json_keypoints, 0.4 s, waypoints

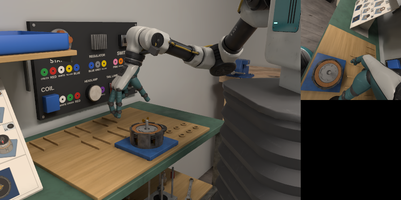R 352 -345 139, -28 -12 -95, 86 40 -31, 96, tips 15 -12 123, 24 105 124, 6 106 125, -9 40 66, -21 39 60. Base. Camera 397 515 405, -12 -95 -27, -99 12 1
{"arm": {"points": [386.4, -330.1, 252.9, 302.4, -368.3, 156.8, 402.3, -321.6, 120.9], "thumb": [15.3, -12.4, 123.0], "index": [23.5, 105.3, 124.5], "middle": [6.2, 106.4, 125.5], "ring": [-9.5, 39.9, 65.7], "little": [-21.4, 39.3, 59.8]}, "base": [0.0, 0.0, 0.000]}

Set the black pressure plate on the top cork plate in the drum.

{"arm": {"points": [387.0, -343.7, 261.0, 320.1, -386.2, 159.4, 394.5, -335.9, 132.7], "thumb": [15.4, 3.9, 124.2], "index": [23.4, 88.3, 125.5], "middle": [6.2, 91.6, 125.5], "ring": [-9.5, 40.3, 65.5], "little": [-21.3, 39.4, 59.8]}}
